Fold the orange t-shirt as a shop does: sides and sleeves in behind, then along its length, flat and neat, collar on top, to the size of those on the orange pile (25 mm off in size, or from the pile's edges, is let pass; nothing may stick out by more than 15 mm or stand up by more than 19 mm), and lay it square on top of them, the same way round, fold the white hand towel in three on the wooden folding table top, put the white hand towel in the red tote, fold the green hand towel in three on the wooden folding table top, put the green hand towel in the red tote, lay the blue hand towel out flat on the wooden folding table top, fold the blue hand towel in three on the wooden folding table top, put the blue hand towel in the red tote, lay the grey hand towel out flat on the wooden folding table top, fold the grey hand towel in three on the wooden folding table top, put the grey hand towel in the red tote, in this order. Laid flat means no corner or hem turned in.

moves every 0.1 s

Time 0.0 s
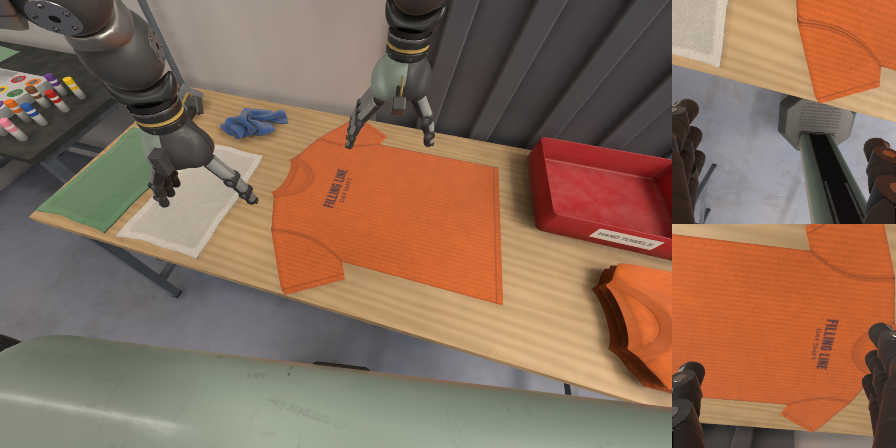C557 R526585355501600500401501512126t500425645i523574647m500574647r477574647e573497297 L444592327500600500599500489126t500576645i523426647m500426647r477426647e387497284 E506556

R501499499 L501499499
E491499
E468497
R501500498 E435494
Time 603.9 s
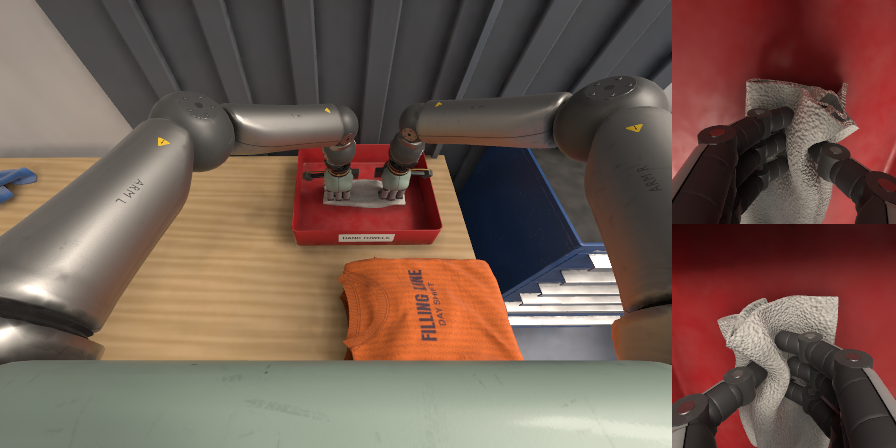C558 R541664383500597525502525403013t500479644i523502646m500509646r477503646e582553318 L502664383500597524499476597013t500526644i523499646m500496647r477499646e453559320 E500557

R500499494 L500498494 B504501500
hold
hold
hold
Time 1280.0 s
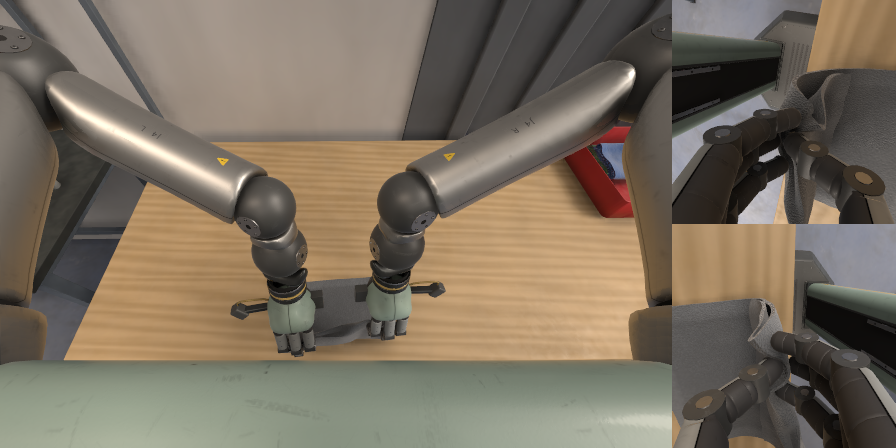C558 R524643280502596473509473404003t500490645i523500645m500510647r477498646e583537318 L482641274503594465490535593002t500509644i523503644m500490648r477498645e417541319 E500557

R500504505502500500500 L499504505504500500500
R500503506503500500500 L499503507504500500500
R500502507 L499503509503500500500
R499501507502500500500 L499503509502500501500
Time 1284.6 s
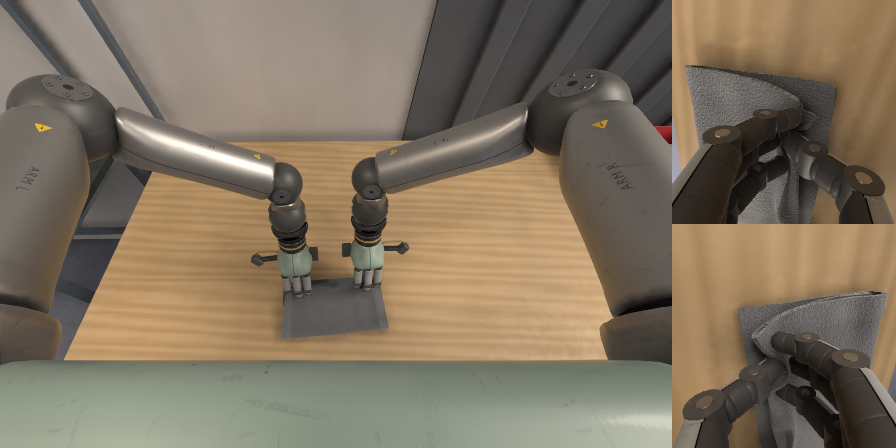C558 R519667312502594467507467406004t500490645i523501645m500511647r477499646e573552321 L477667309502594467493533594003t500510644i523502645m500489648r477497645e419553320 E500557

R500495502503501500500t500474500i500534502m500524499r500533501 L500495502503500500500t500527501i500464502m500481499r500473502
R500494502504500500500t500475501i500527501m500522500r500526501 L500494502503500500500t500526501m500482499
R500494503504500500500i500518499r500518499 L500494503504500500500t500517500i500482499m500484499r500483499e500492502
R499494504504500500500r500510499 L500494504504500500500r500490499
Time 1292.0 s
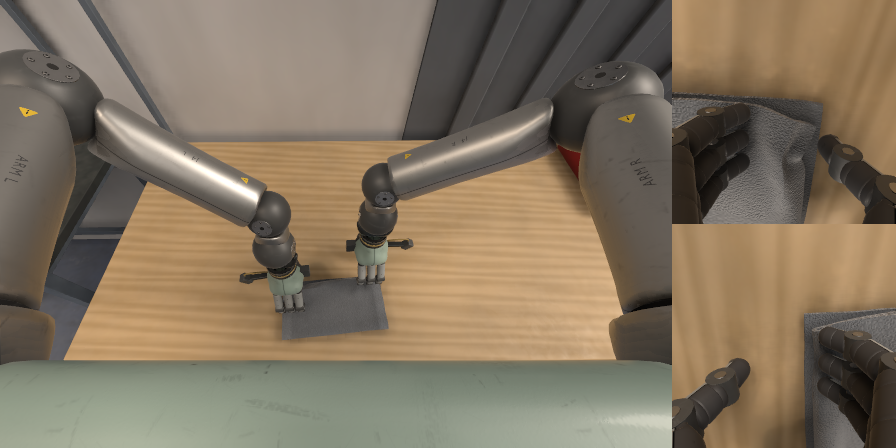C558 R521667323500600499508499400055t500463645i523536647m500536647r477535647e578549320 L472668307500600500492500600055t500537645i523465646m500464647r477464646e418546320 E500557

R500485496r500501500 L501486498501500501500
R499485492505500500500 L503486498504500501500
R499487488509500500500 L505486497509500501500
R499488485511500501500 L505487496511500501500
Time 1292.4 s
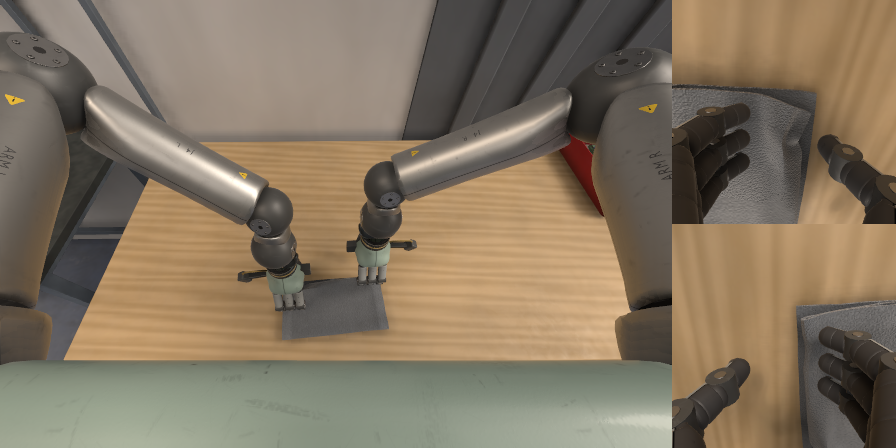C558 R520661321499600507507507400055t500463645i523536647m500536647r477535647e580546319 L473662307499600506492494599055t500537645i523465646m500465647r477464646e420542320 E500557

R498489483512500501500 L506488496512500501500e522491504
R498490482512500501500 L506488496512500501500
R498490482512500501500 L506489495512500501500
R499490483511500500500 L506490496512500501500
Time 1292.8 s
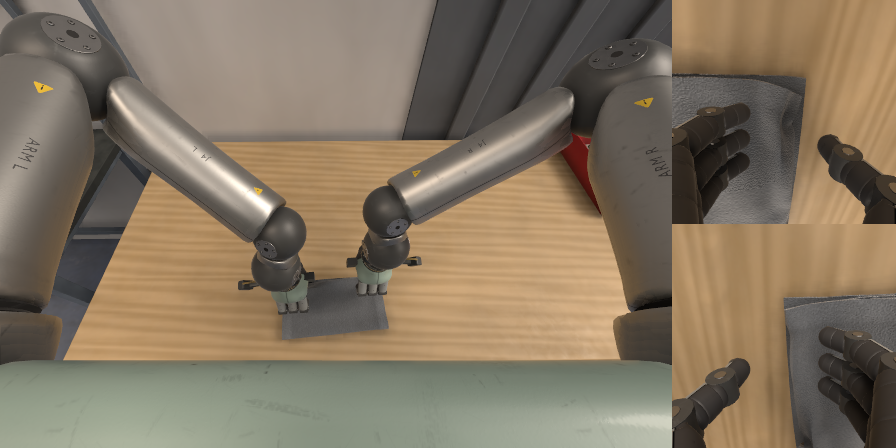C558 R520657314498597525507525403055t500463645i523536647m500536647r477535647e576544320 L476657306498597524493476597055t500537645i523465646m500465647r477464646e432539322 E500557

R498491483511500500500 L505490496512500501500
R498492485510500501500 L504491496509500501500
R498493488507500501500 L504492497507500501500
R499496493504500500500
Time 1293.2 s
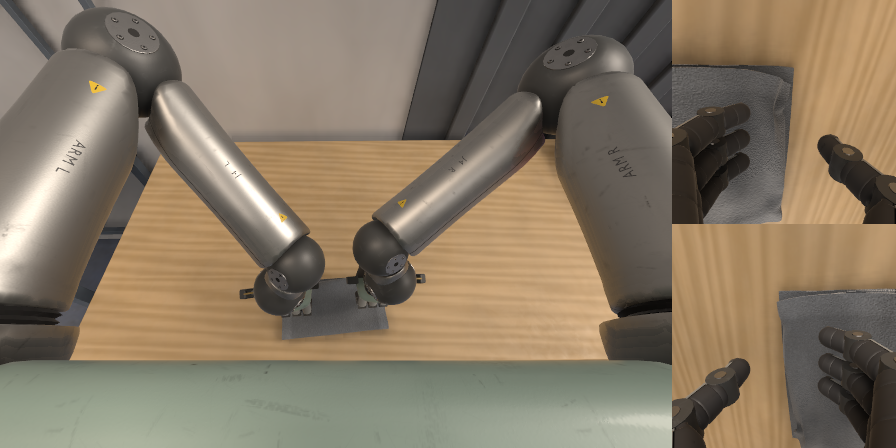C558 R519653309496592538507538408056t500463645i523536647m500536647r477535647e565544322 L478653305497593537493463592055t500537645i523465646m500465647r477464646e447538322 E500557

R499498497 L501498499502500500500
hold
hold
hold
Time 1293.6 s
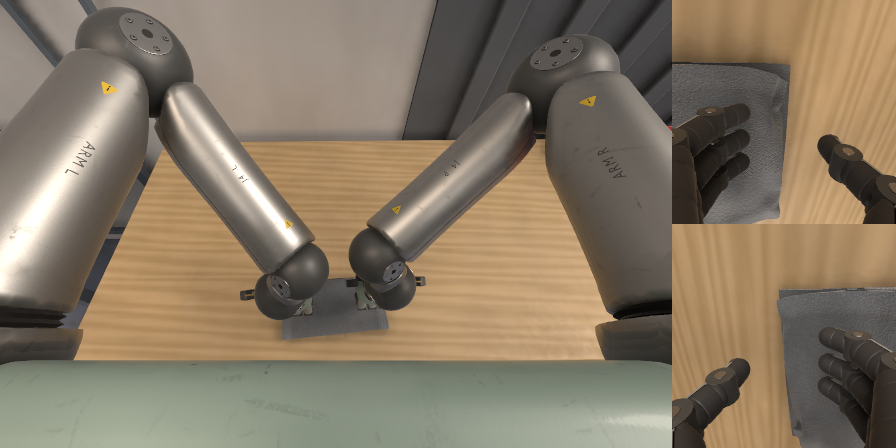C558 R519653308497592539507539408056t500463645i523536647m500536647r477535647e563544322 L478652305497592539493461592055t500537645i523465646m500465647r477464646e448538322 E500557

hold
hold
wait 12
R501499499500501500500 L498499500500501500500
R503499499 L496499501
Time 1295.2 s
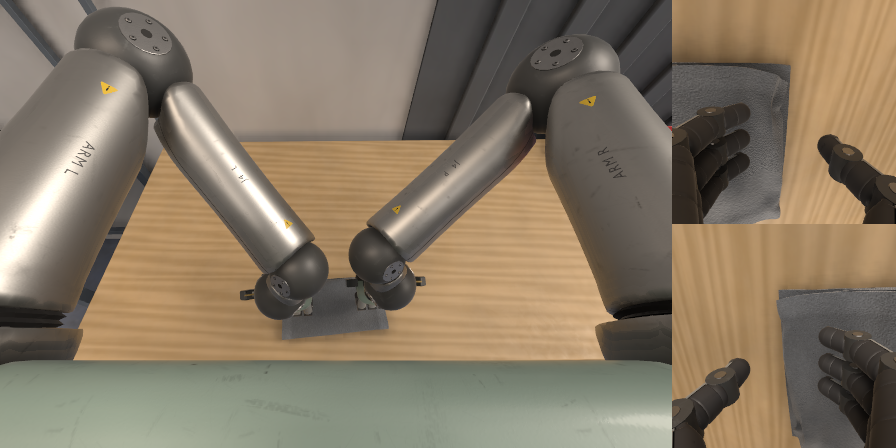C558 R519653308497592539507539408056t500463645i523536647m500536647r477535647e563544322 L478652305497592539493461592055t500537645i523465646m500465647r477464646e448538322 E500557

R505499499499502500500 L494499502499502500500
R506499499499503500500 L493500502499503500500
R507499499499503500500 L492500503500503500500
R507499499499503499500 L493499503500503500500
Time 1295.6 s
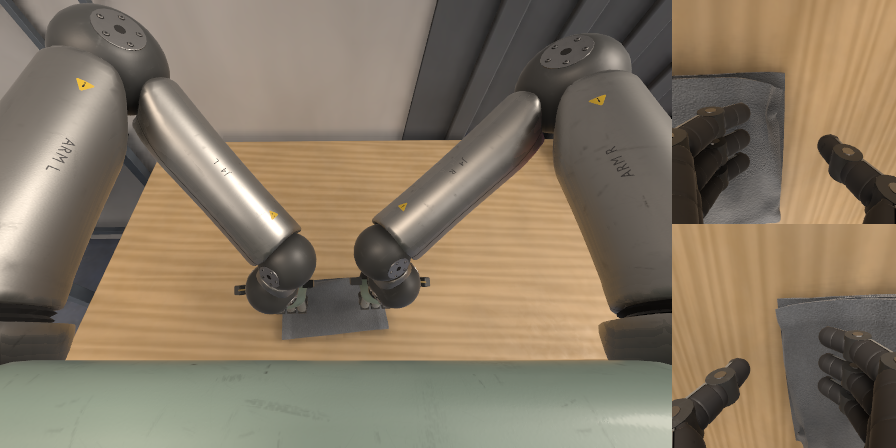C558 R521653308498592538503538408056t500463645i523536647m500536647r477535647e566544322 L476652307499592538496462592055t500537645i523465646m500465647r477464646e441537322 E500557

R506498500 L494499502499503500500
R503498499500502500500 L496499501e480506500
R502499499
R500500499 L499500499
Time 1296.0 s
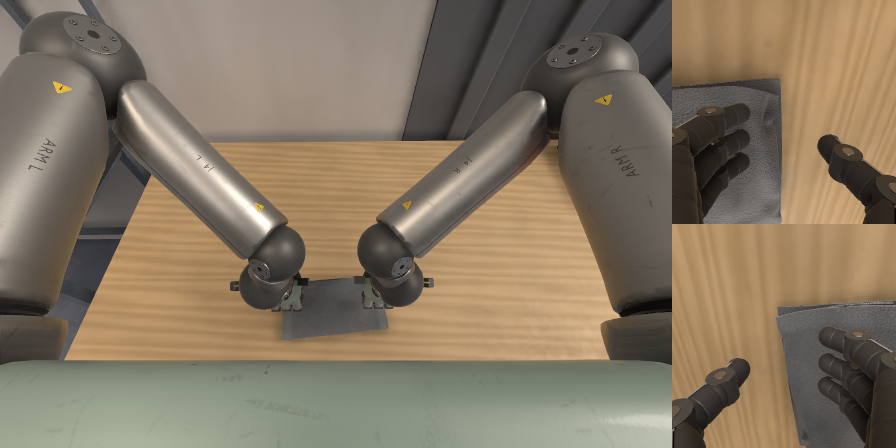C558 R523653308500593537500537407056t500463645i523536647m500536647r477535647e567544322 L474653308500593537499463593055t500537645i523465646m500465647r477464646e435539322 E500557

L500500499
hold
hold
hold
R500499499 L500499500
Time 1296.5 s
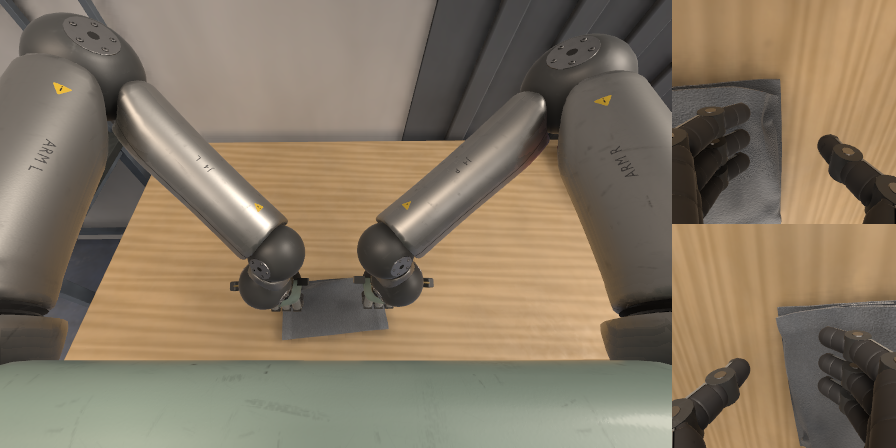C558 R523653308500593537500537407056t500463645i523536647m500536647r477535647e567544322 L473653308500593537499463593055t500537645i523465646m500465647r477464646e434539322 E500557

R500499500
L500499500 B499500500
R500500501 L500499501 B498500500
R500499501 L500499501 B497500500
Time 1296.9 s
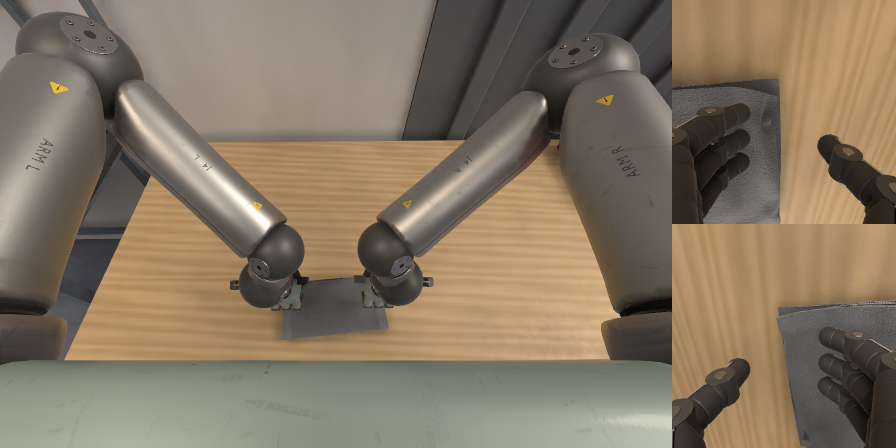C558 R523653309500593537500537407056t500463645i523536647m500536647r477535647e568544321 L473653309500593537499463593055t500537645i523465646m500465647r477464646e434539322 E500557

R500499502 L500500502 B496500500
R500499503 L501500503 B495500500
R500499504 L500499503 B495500500
R500499504 L500499504 B495500500
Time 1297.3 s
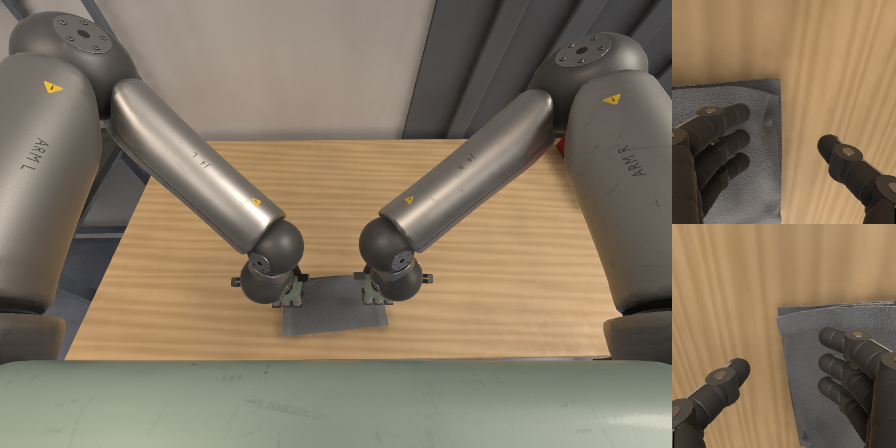C558 R523653311500593537500537407056t500463645i523536647m500536647r477535647e569543321 L473653310500593537499463593055t500537645i523465646m500465647r477464646e432539322 E500557

R500500505 L500499505 B494500500
R500500506 L500499506 B493500500
R500499506 L500499506 B493500501
R500499506 L501500506 B492500501
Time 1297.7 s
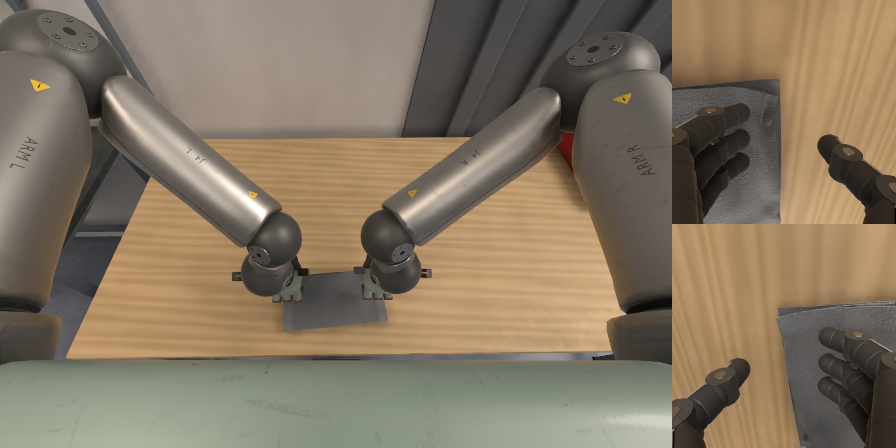C558 R523653314500593537500537407056t500463645i523536647m500536647r477535647e572543321 L473653313500593537499463593055t500537645i523465646m500465647r477464646e429538321 E500557

R500499507 L501500507 B491500500
R500499508 L500499508 B491500500
R500499508 L500499509 B491500500
R500500509 L501499509 B490500500
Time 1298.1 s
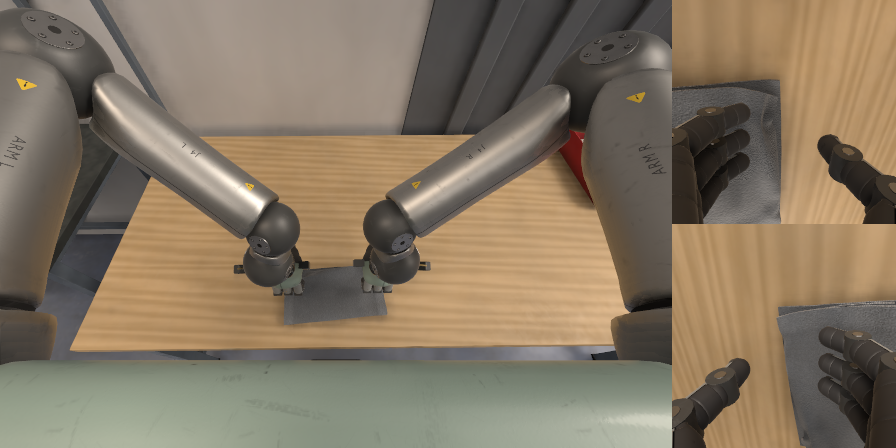C558 R523653317500593537500537407056t500463645i523536647m500536647r477535647e575543320 L473653317500593537499463593055t500537645i523465646m500465647r477464646e426538321 E500557

R500500510 L500499510 B489500500
R500499510 L500499510 B488500501
R500499510 L501499510 B488500501
R500499511 L501499511 B488500500
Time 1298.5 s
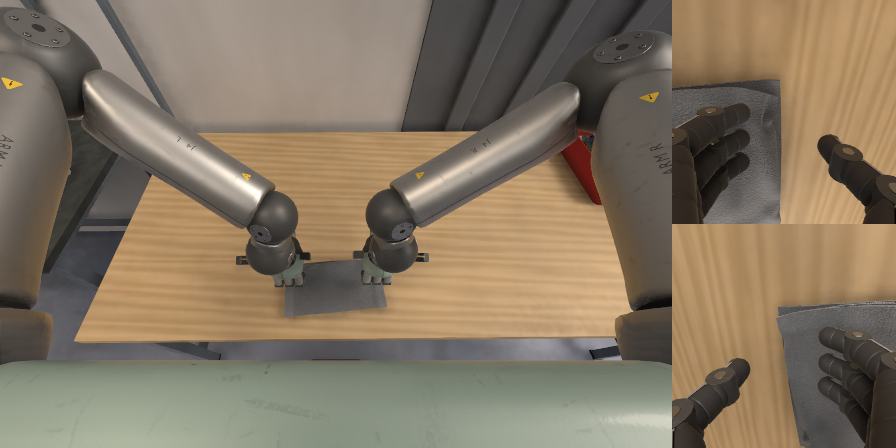C558 R524653322500593537500537407056t500463645i523536647m500536647r477535647e578542320 L474653322500593537499463593055t500537645i523465646m500465647r477464646e424537320 E500557

R500499512 L500500512 B487500500
R500499513 L500500513 B487500500
R500499512 L500499512 B486500500
R500499513 L500499512e495496498 B486500500
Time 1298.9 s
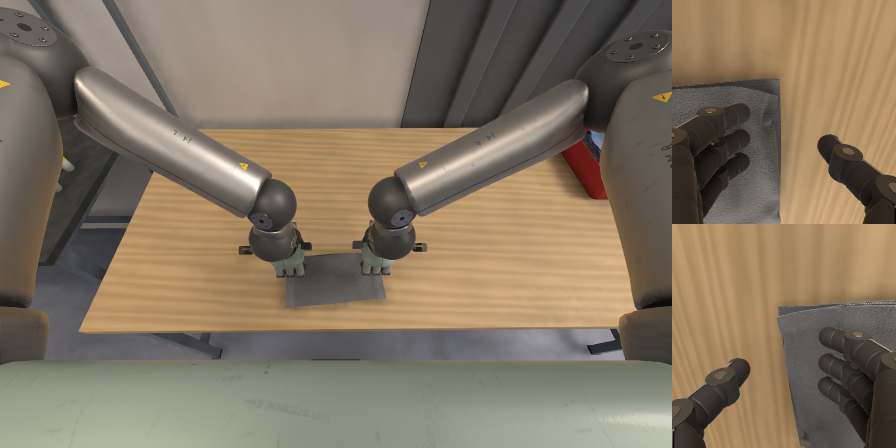C558 R524653328500593537500537407056t500463645i523536647m500536647r477535647e580542319 L474653328500593537499463593055t500537645i523465646m500465647r477464646e421537319 E500557

R500499513e505497498 L500499513 B485500501
R501499513e503498499 L501499514 B485500501
R501499514e503497499 L501499514 B485500500
R500499514e504500499 L500499514 B485500500
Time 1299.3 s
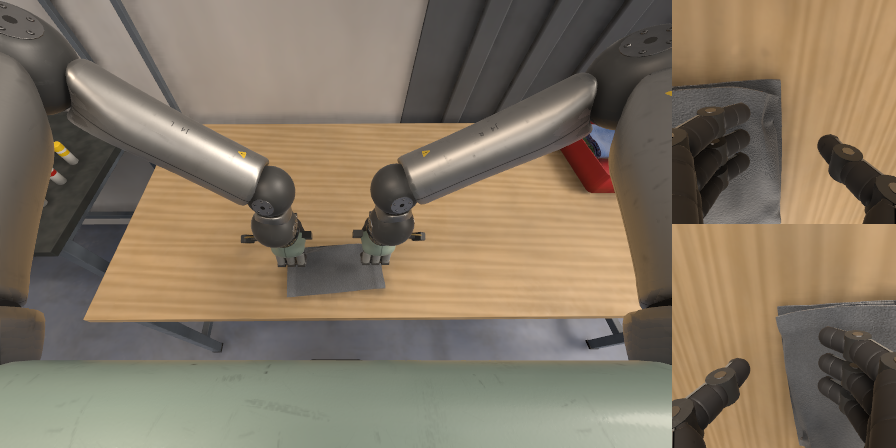C558 R524652334500593537500537407056t500463645i523536647m500536647r477535647e582540319 L474652334500593537499463593055t500537645i523465646m500465647r477464646e420535319 E500557

R500499516e504501499 L500500515500501500500 B484500501
R500500515 L500500515 B483500501
R500499515 L500499515 B483500500
R500499514 L501498515 B484500500
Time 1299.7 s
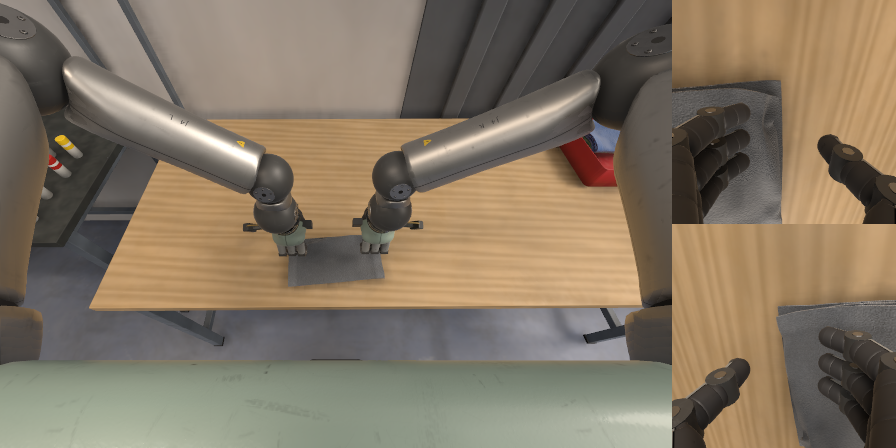C558 R524652341500593537500537407056t500463645i523536647m500536647r477535647e583540318 L474652341500593537500463593055t500537645i523465646m500465647r477464646e419535319 E500557

R500499515 L501499516 B483500500
R500500516 L500500516 B483500501
R501499517 L500500516 B483500501
R501499516 L500499516 B483500501
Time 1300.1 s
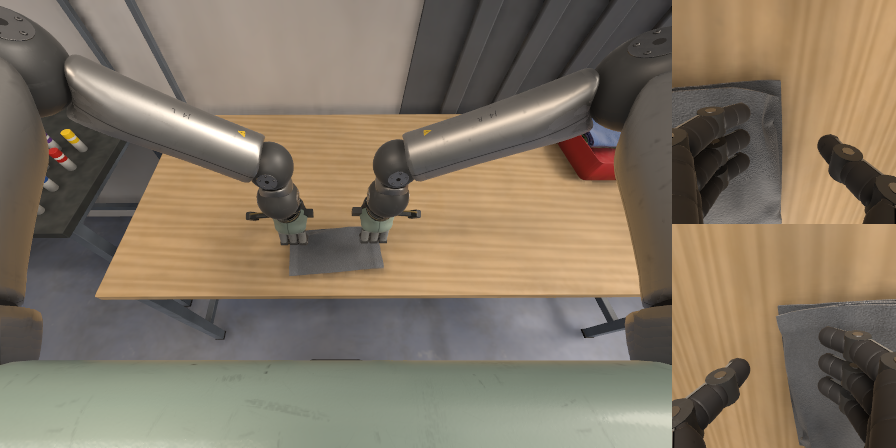C558 R524652348500593537500537407056t500463645i523536647m500536647r477535647e583541317 L474652348500593537500463593055t500537645i523465646m500465647r477464646e418536318 E500557

R500499516 L500499516 B482500500
R500499515 L500499516 B482500500
R500498515 L500499516 B483500500
R500499517 L501499517e504499501 B483500501
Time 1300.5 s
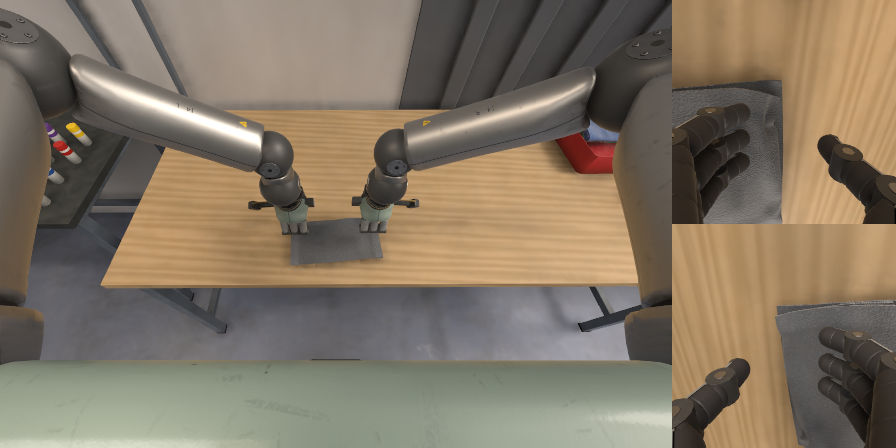C558 R524652356500593537500537407056t500463645i523536647m500536647r477535647e583541318 L474652356500593537500463593055t500537645i523465646m500465647r477464646e418537319 E500557

R500499517 L501499517 B482500501
R501499517 L500499517 B482500500
R500499515e493500502 L500499515 B483500500
R500499515 L501499515 B483500501
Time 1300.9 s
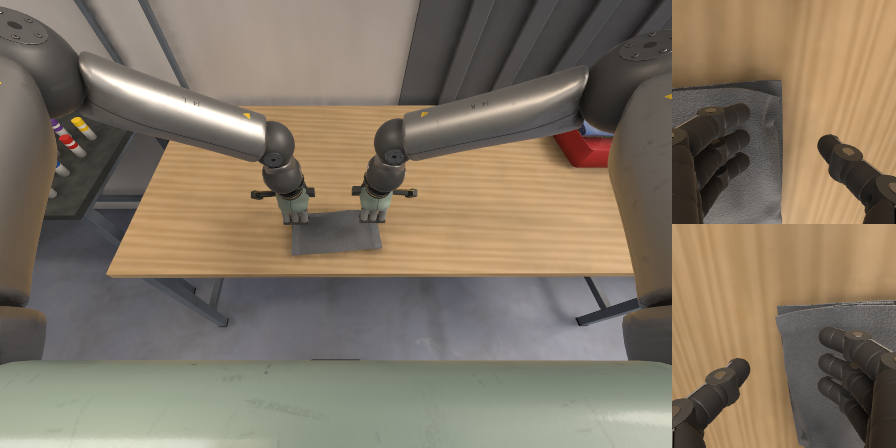C558 R524652364500593537500537407056t500463645i523536647m500536647r477535647e581541319 L474652364500593537500463593055t500537645i523465646m500465647r477464646e420537319 E500557

R500499517 L500500516 B482500501
R500499516 L500499516 B483500500
R501499515 L500499515 B483500500
R501499515 L500499515 B483500500
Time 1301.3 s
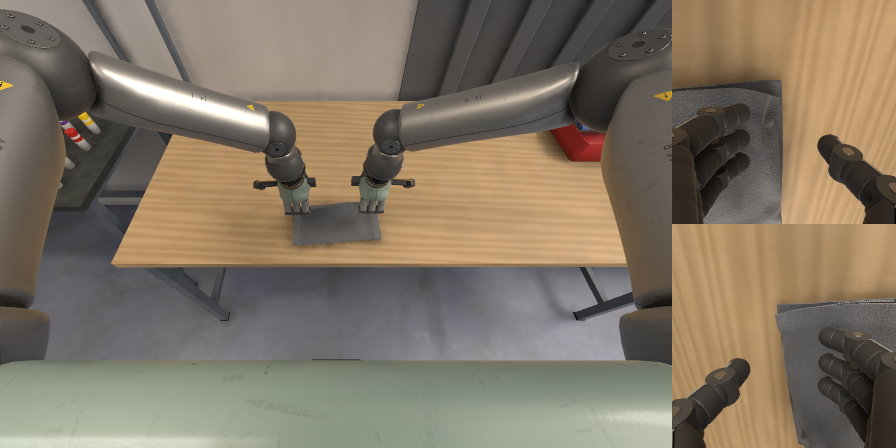C558 R524652371500593537500537407056t500463645i523536647m500536647r477535647e580542319 L474652371500593537500463593055t500537645i523465646m500465647r477464646e422538320 E500557

R500499514 L500499515 B484500501
R500499514 L501499515 B484500501
R500500515 L501499515 B484500500
R500499514 L500499514 B485500500
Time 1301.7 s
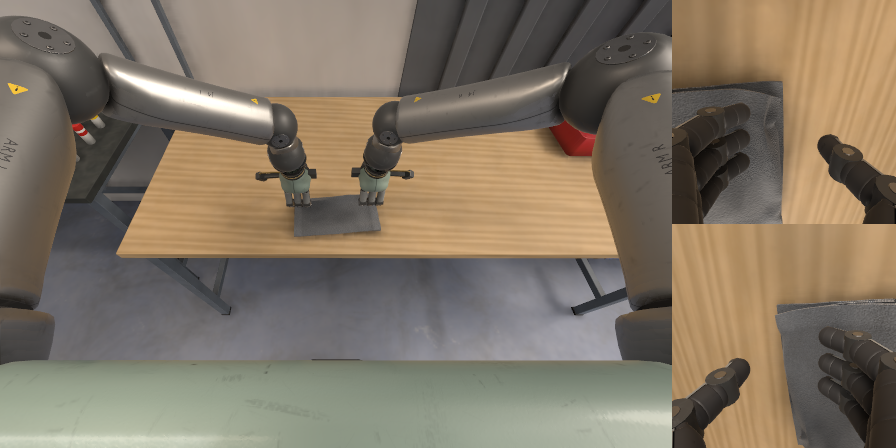C558 R525652378500593537500537407056t500463645i523536647m500536647r477535647e578543319 L475652378500593537500463593055t500537645i523465646m500465647r477464646e424539320 E500557

R501498513 L500499513 B485500501
R501499514 L500500514 B485499501
R500499513 L500499513e509504502 B485500500
R500499513 L501498513e511502502 B486500500
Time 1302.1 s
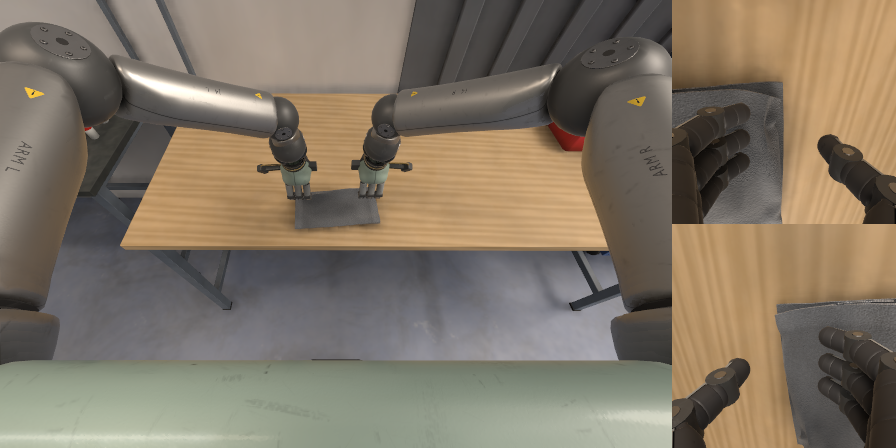C558 R525652384500593537500537407056t500463645i523536647m500536647r477535647e575544320 L475652384500593537500463593055t500537645i523465646m500465647r477464646e427541321 E500557

R501499512 L500498513 B486500500
R500499512 L500499512 B487500500
R500499511 L500500511 B487500500
R500499511 L500499511 B488500501
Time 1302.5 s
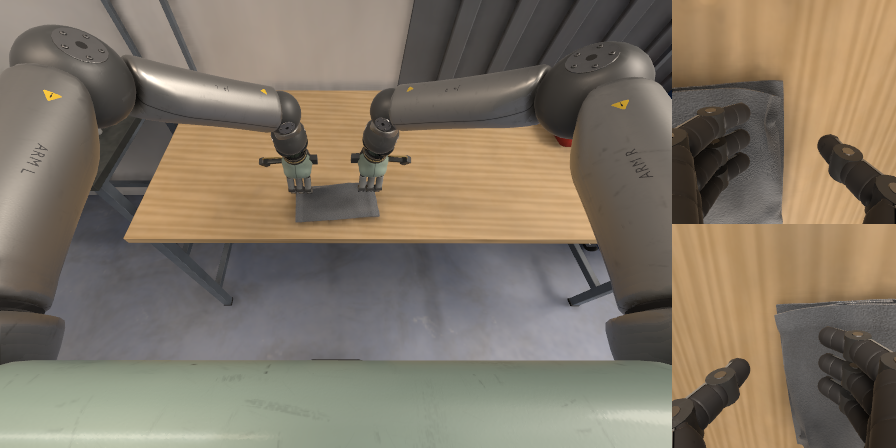C558 R525652390500593537500537407056t500463645i523536647m500536647r477535647e572545321 L475652390500593537500463593055t500537645i523465646m500465647r477464646e430542321 E500557

R501499510 L500499511 B488500501
R500499510 L501499510501501500500 B489500500
R500499510501501500500 L500499509 B489500500
R500499509 L500499509 B490500500
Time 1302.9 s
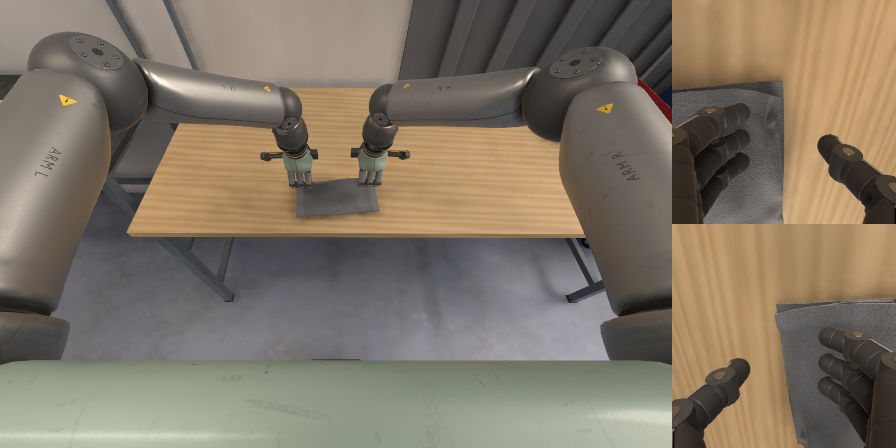C558 R525652395500593537500537407056t500463645i523536647m500536647r477535647e569547320 L475652395500593537501463593055t500537645i523465646m500465647r477464646e432543321 E500557

R500499508500500500500 L500499509 B490500500
R501499507 L500499508 B491500500
R501499507 L500499507 B491500501
R500499506 L500499506 B492500501
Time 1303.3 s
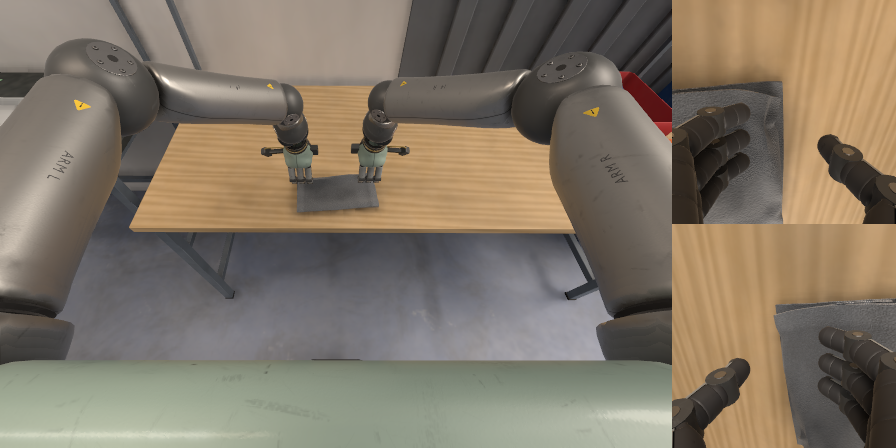C558 R525652399500593537500537407056t500463645i523536647m500536647r477535647e567548321 L475652399500593537501463593055t500537645i523465646m500465647r477464646e435545321 E500557

R500499506 L500499505 B493500500
R500499505 L500499505 B494500500
R500499505 L500499505 B494500500
R501499504 L500499504 B494500500
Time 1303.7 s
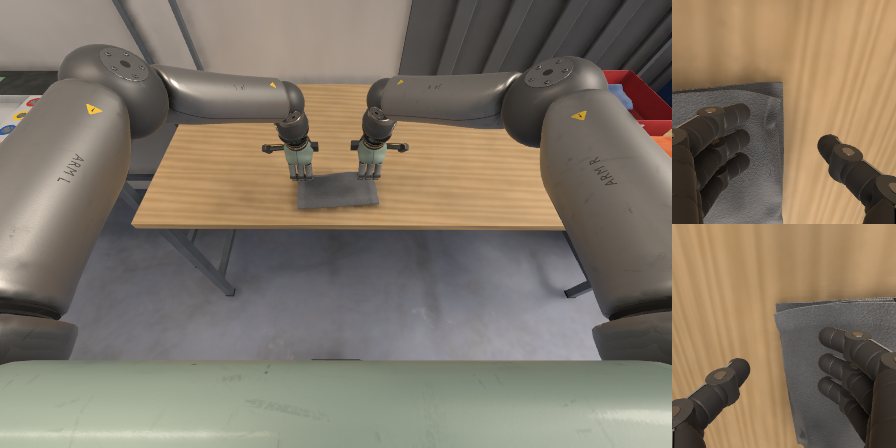C558 R525652402500593537500537407056t500463645i523536647m500536647r477535647e564550321 L475652402500593537501463593055t500537645i523465646m500465647r477464646e437546322 E500557

R501498503 L500499503 B495500500
R500498502 L499499502 B496500500
R499499501 L499499502 B497500500
R500500501 L500499502 B497500500
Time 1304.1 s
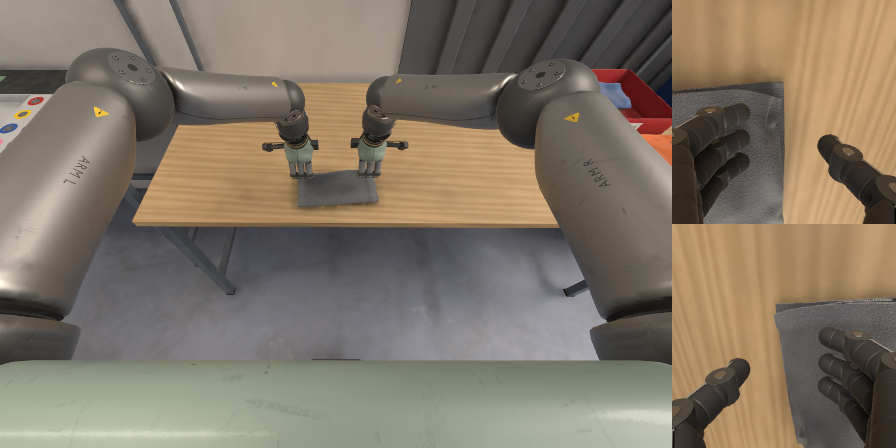C558 R525652404500593537500537407056t500463645i523536647m500536647r477535647e563550322 L475652404500593537501463593055t500537645i523465646m500465647r477464646e438547322 E500557

hold
R501499500 L500499499 B499500500
L500499499
R500499499
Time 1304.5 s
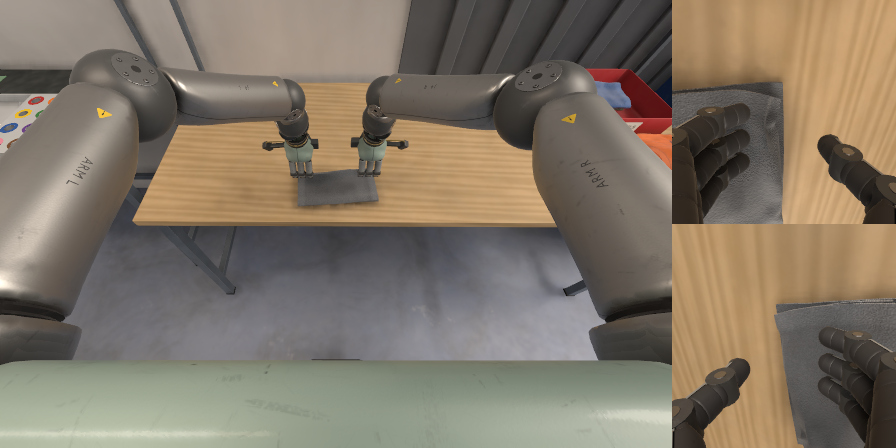C558 R525652404500593537500537407056t500463645i523536647m500536647r477535647e562551321 L475652405500593537501463593055t500537645i523465646m500465647r477464646e439548322 E500557

hold
hold
R499502498 L501502497
R498506497500499500500 L503505496500499500500
R497510496500498500500 L505510494500498500500e504518500
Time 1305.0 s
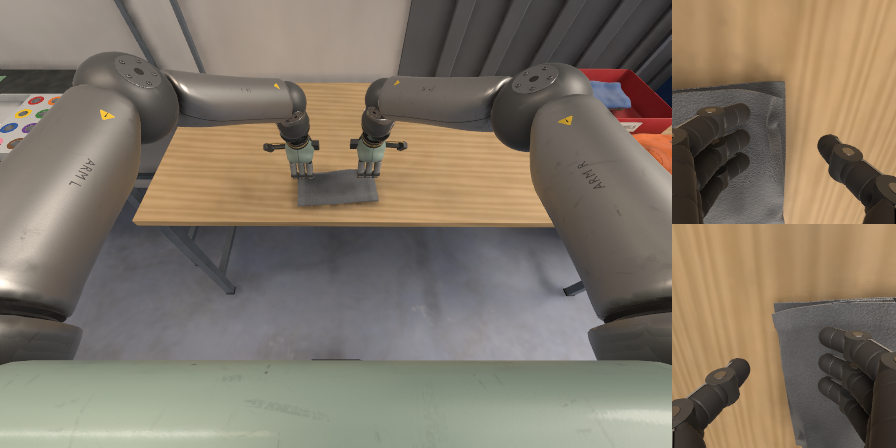C558 R525654404500593537500537407056t500463645i523536647m500536647r477535647e562552321 L476654404500593537500463593055t500537645i523465646m500465647r477464646e439549322 E500557

R497513496500498500500 L506513493500498500500
R496515496500498500500 L505515493499498500500
R495515495500498500500 L507514493500498500500
R496514495500498500500 L507514492500498500500
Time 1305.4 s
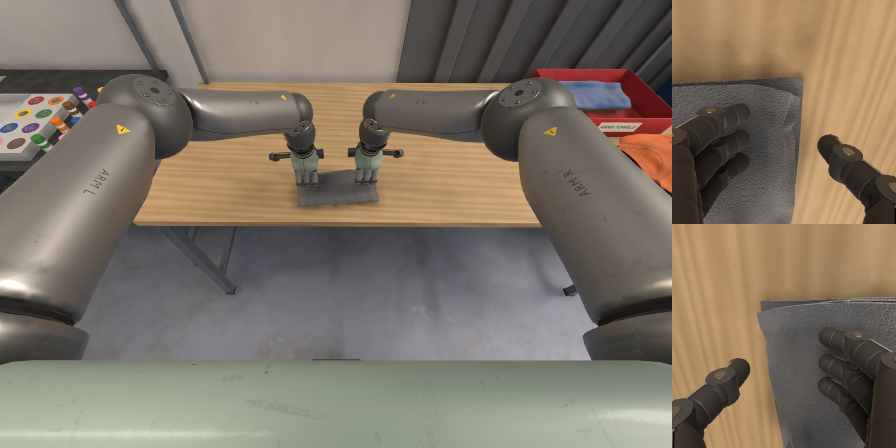C558 R523660403499593537503537407056t500463645i523536647m500536647r477535647e560556321 L478660401499593537497463593055t500537645i523465646m500465647r477464646e441555322 E500557

R496513496500498500500 L507513492500498500500
R497511496500498500500 L505511494500498500500
R498507497 L503508495
R499503498 L501503497
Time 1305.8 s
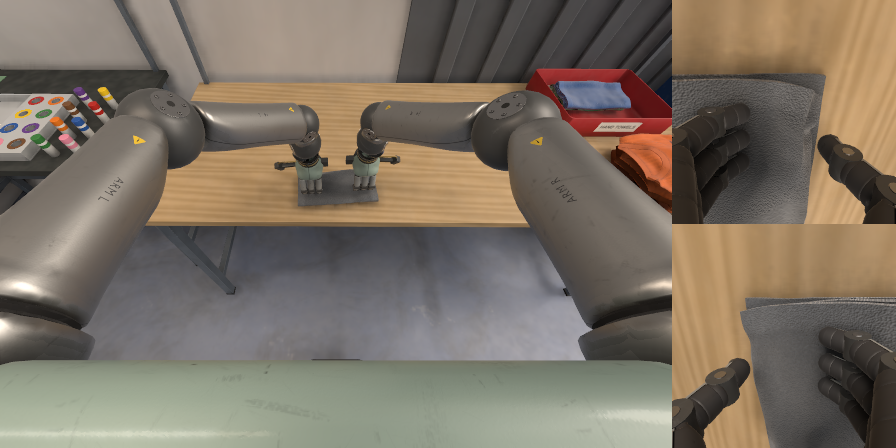C558 R521665402498593536505536407055t500463645i523536647m500536647r477535647e558559321 L481665400498593536495464593055t500537645i523465646m500465647r477464646e443559322 E500557

R499500498
hold
Li500499500
Lm500499499
hold
L500499498i500498501r500499501
R500499498 L500499497
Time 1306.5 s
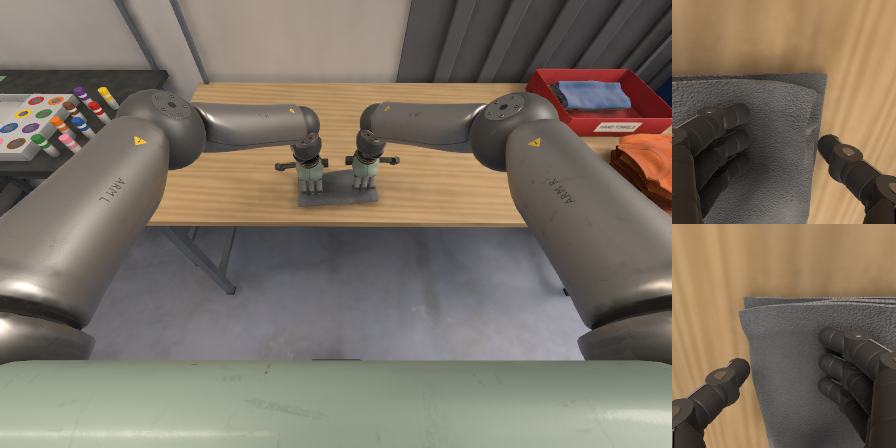C558 R521666402498593536505536407055t500463645i523536647m500536647r477535647e558560321 L481666399498593536495464593054t500537645i523465647m500465646r477465647e443559322 E500557

hold
R500499498
Lm500500501
Ri500500499 Lr500499500
hold
R500500499 L500500499
Ri500501500
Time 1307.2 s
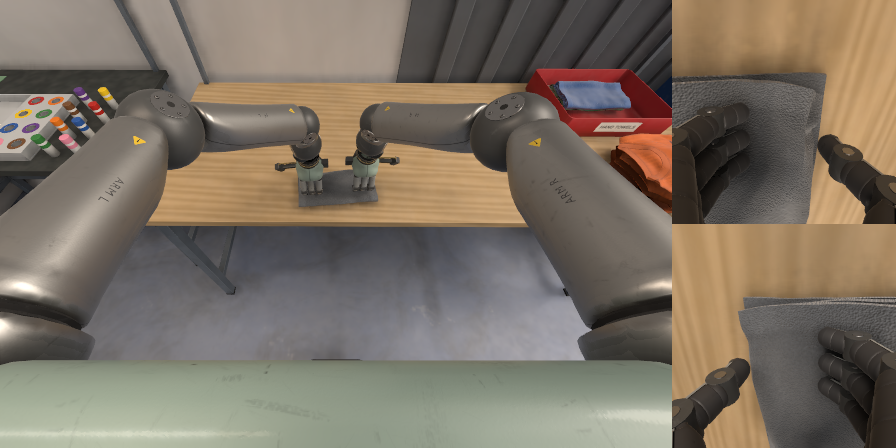C558 R521666402498593536505536407055t500463645i523535646m500536647r477535647e558560321 L481666399498593536495464593055t500537645i523464647m500465647r477465647e443559322 E500557

hold
R500500498i500501501 Lm500499500
L499500499i500499500
Lr500498499
R500500499r500501500
R500500498 L500500498
R500500497 L500500497
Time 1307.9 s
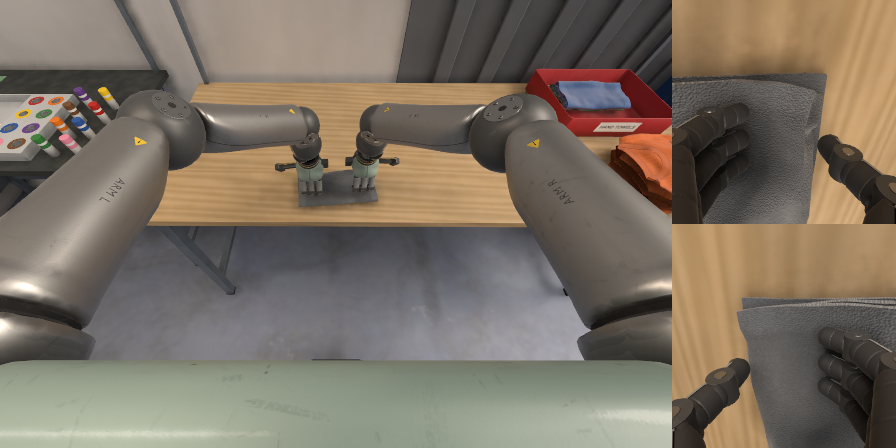C558 R521666402498593536505536407055t500463645i523535647m500535647r477535646e558560321 L481666399498593536495464593055t500537645i523464647m500464647r477464646e443559322 E500557

R500500496 L500500496
R500500494 L499500494r500499501
R500500491 L500500492
R500500489500501500500m500501500 L500499490i500498500
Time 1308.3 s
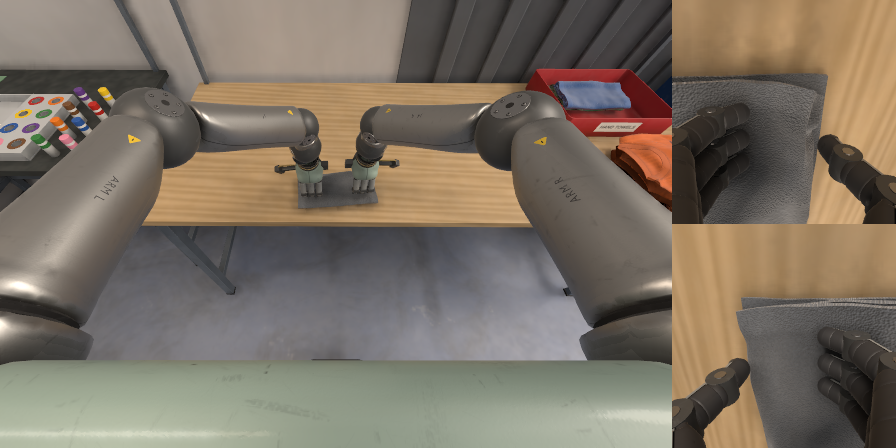C558 R521667400498593536505536407055t500463645i523535647m500535647r477535646e560559321 L481666397498593536495464593055t500537645i523465647m500465647r477464646e442558322 E500557

R501500488i500502500 L500500488500501500500
R501500486 L500500488
R501500485500501500500r500502500 L500500487500501500500
R501500484m500502500 L500500485
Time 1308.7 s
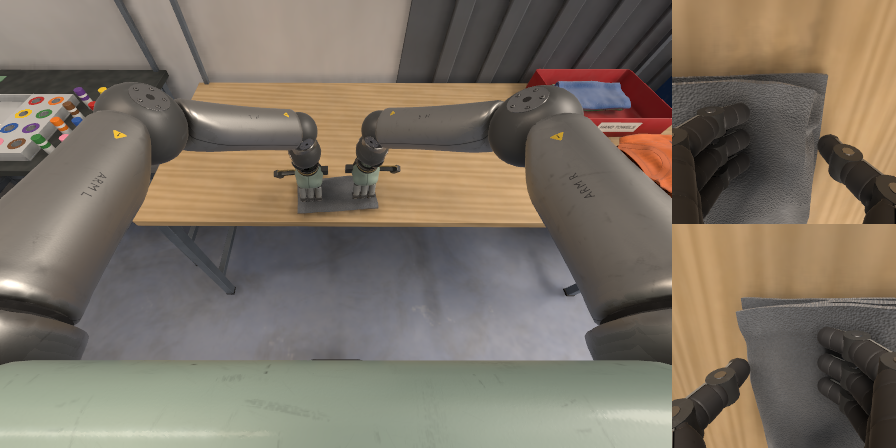C558 R521667395498593536504537407055t500463645i523535646m500535646r477535646e564558321 L481666393498593536496464593055t500537645i523465647m500465647r477465647e438557322 E500557

R500500483500501500500i500503501r500502501 L500500484500502500500m500499499
R500500482500502500500r500502501 L500500484
R500500482 L500500484m500498500
R500500482500501500500 L499500484500501500500
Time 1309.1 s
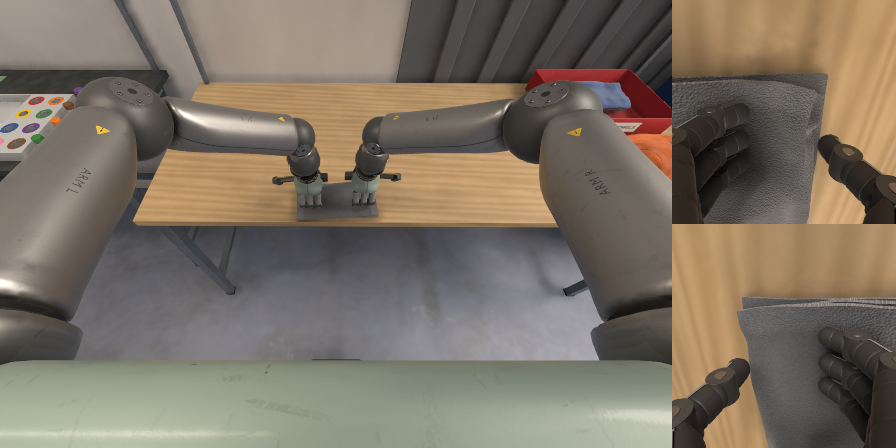C558 R521666387499593537502537407055t500463645i523536647m500536646r477536647e568556321 L481666386499593536498464593055t500537645i523465646m500464646r477465647e434555322 E500557

R501501482 L499500484i500497500
R500501482500501500500i500502500 L500500484500502500500
R501500483r500502500 L500500485
R501500484500501500500 L500500486r500498500
